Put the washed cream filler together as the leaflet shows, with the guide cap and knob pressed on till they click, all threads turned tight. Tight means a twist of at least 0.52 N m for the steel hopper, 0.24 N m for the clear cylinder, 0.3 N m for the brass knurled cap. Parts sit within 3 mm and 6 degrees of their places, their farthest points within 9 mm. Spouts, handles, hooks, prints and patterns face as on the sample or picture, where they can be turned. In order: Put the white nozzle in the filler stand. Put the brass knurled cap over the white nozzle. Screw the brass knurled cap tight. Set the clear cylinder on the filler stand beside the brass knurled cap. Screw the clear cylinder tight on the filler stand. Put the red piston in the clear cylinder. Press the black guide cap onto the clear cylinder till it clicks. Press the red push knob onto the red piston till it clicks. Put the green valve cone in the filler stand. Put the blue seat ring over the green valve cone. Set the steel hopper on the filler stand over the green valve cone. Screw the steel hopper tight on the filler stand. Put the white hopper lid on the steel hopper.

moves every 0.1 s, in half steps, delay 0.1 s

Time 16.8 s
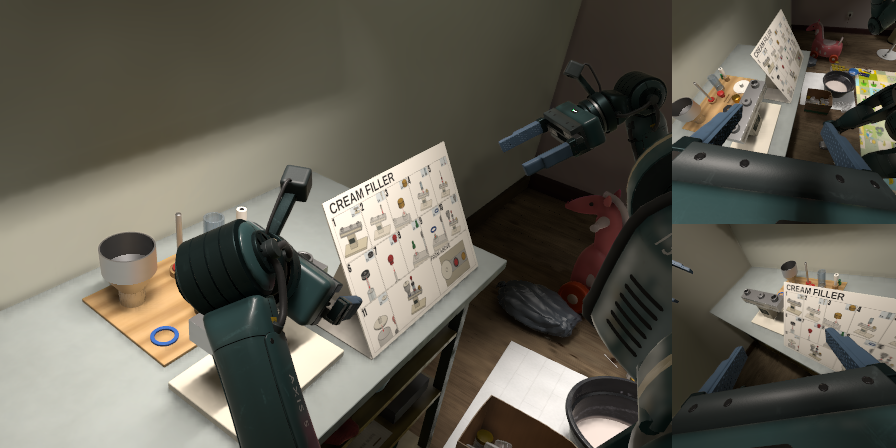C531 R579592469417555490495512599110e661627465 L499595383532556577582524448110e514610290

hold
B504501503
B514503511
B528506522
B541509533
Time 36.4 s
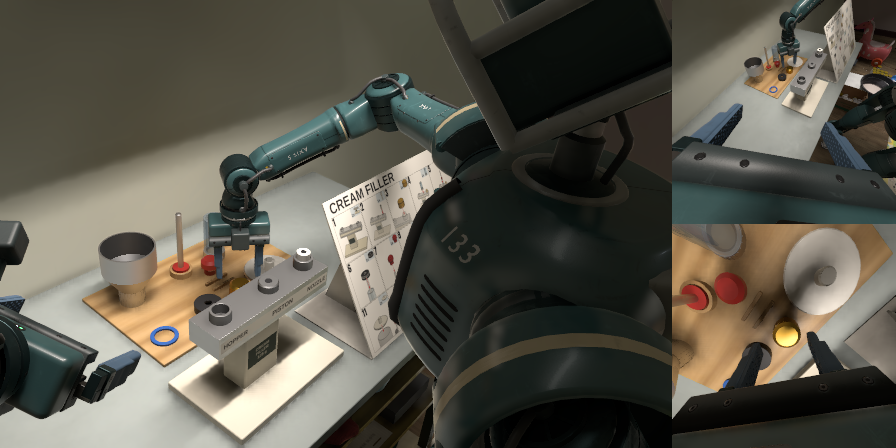C531 R465673480500600500598500520063e530584497 L444595353509556583593524474110e485609268

R503540501500500500496
R500532500
R502524499500500500496
R500514500
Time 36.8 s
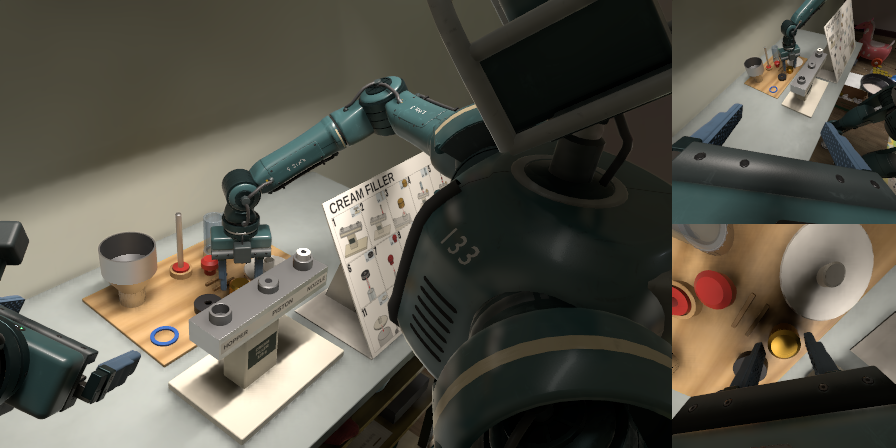C531 R466680480500600500598500520051e527586496 L444595353509556583593524474110e485609268

R500504500500500500496
R500500500
R500500500500500500496
hold
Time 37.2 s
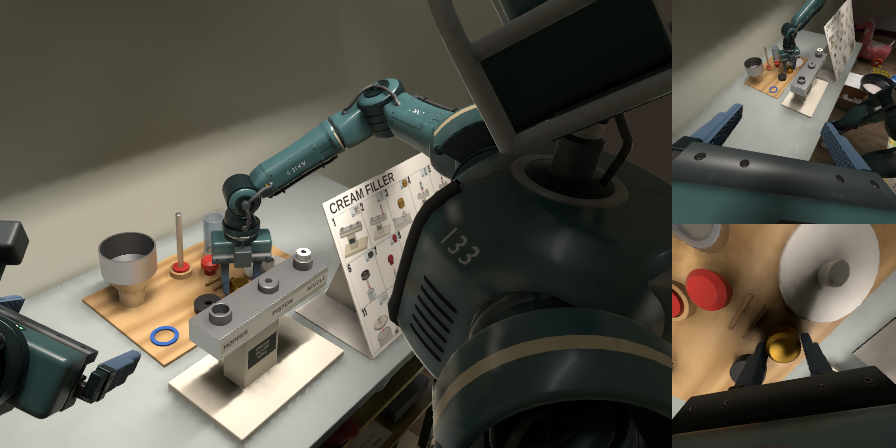C531 R466681480500600500598500520044e527586496 L444595353509556583593524474110e485609268

R500500500500500500496
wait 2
R500484500
R500468500
R499446498
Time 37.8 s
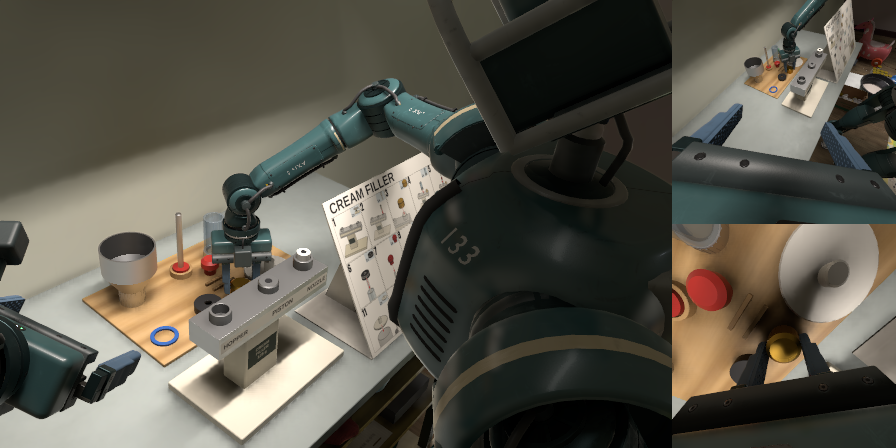C531 R466679480500600500598500520044e528585496 L444595353509556583593524474110e485609268

R501434497
R501440497501494502500
R502456499504486503500
R502464499505476506500
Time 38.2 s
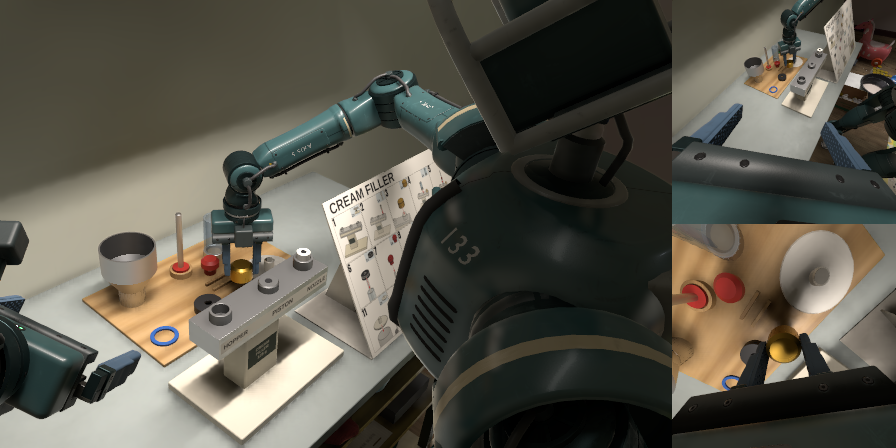C531 R466667480499600500597501523043e533581498 L444595353509556583593524474110e485609268

R499466498506468508500
R501466497506464508500
R501468497508464507500
R503468496508464507500
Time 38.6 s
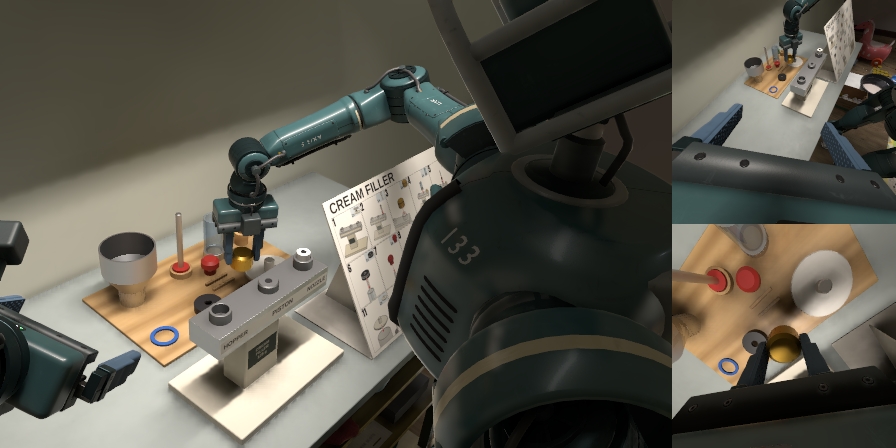C531 R466660480493600504589505545043e538579500 L444595353509556583593524474110e485609268

R503470496509464505500
R503470496509464505500
R503470496509464505500
R505470496509464505500
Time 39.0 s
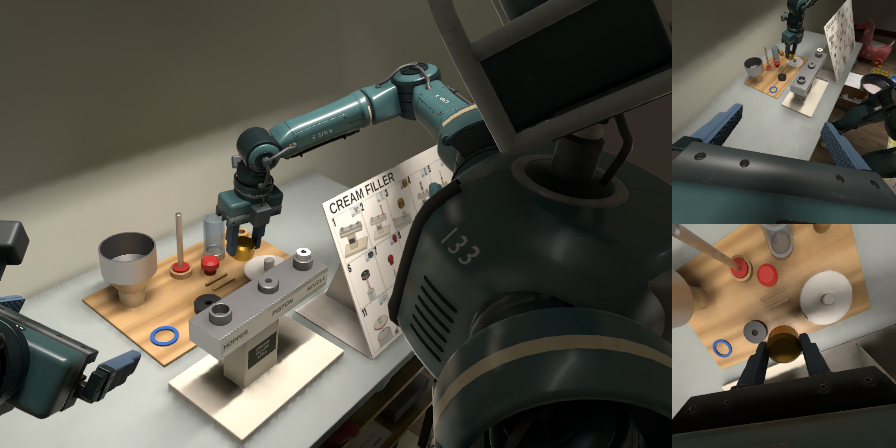C531 R467654479486599508573504568043e542578500 L444595353509556583593524474110e485609268

R505472496508464503500
R505472496510464502500
R506472493510464502500
R507474492510464502500
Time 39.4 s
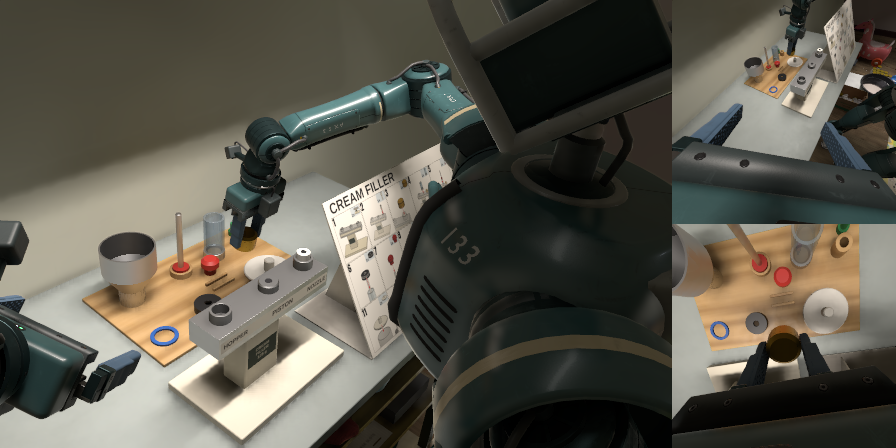C531 R468648478482598511553501585043e546577501 L444595353509556583593524474110e485609268

R509476491511464499500
R509476491511464499500
R509474491508464498500
R511476490508464498500
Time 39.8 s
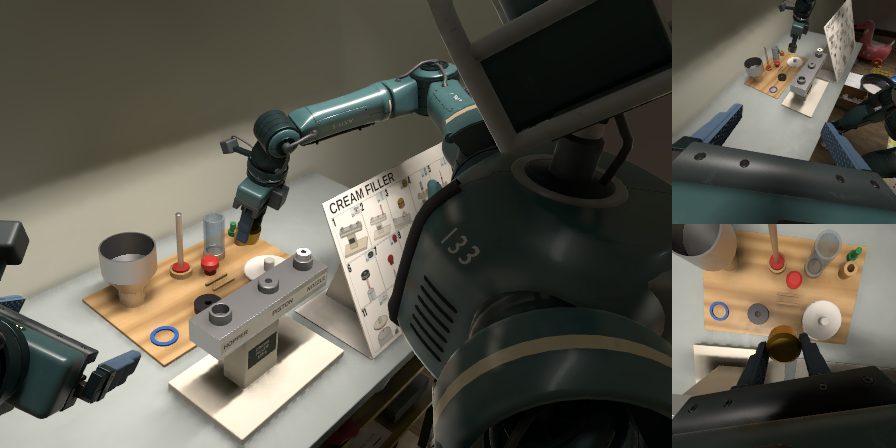C531 R470643476478597513528494596043e549577501 L444595353509556583593524474110e485609268

R513478490509464496500
R513480490509464496500
R512478488509464496500
R515480486508464494500
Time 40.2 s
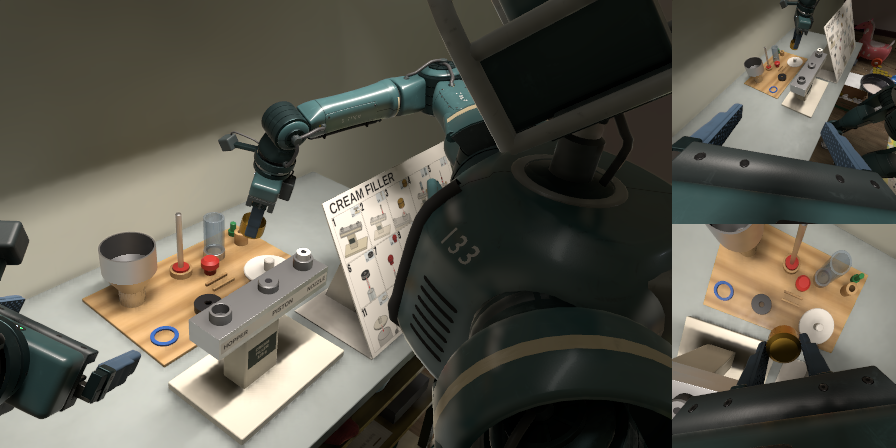C531 R473638474477596513501487599043e552576502 L444595353509556583593524474110e485609268

R517482485506464493500
R517484485506464493500
R517484485506464493500
R519486484505464491500
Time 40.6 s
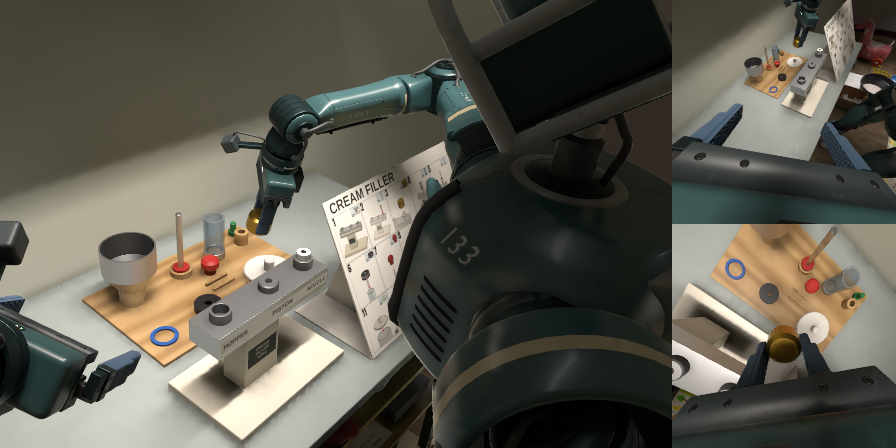C531 R476635471478597512474482595043e554576502 L444595353509556583593524474110e485609268

R520488482505464491500
R520490482505464491500
R520490482504464489500
R522490481502464490500
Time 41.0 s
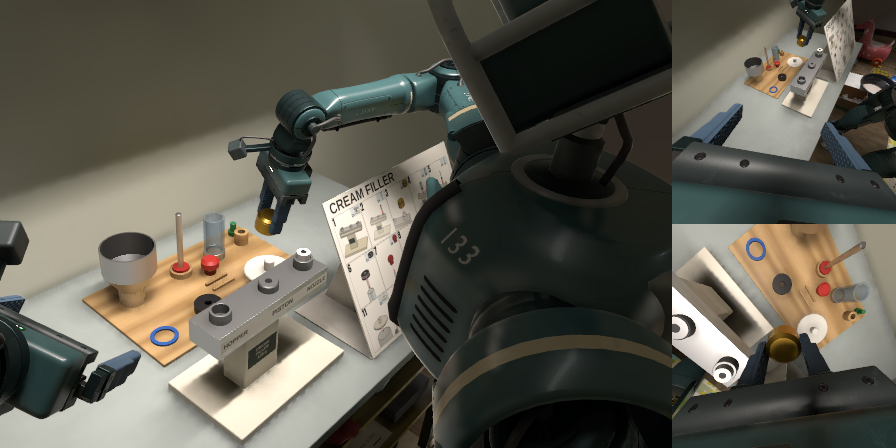C531 R481632467481598510448482584043e555576502 L444595353509556583593524474110e485609268

R522490481502464490500
R523490483501464488500
R522490481501464488500
R524490480499466489500
